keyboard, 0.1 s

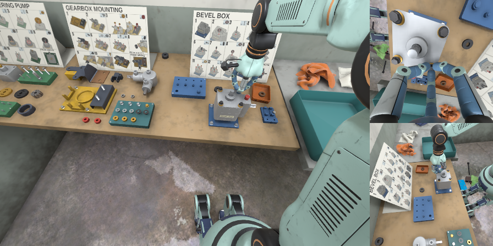R 217 418 422, 0 100 0, 35 0 94, 7, tips 0 -11 146, 9 6 146, -10 6 146. Camera 560, 0 85 53, 100 0 0

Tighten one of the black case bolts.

> r1 e13 x7
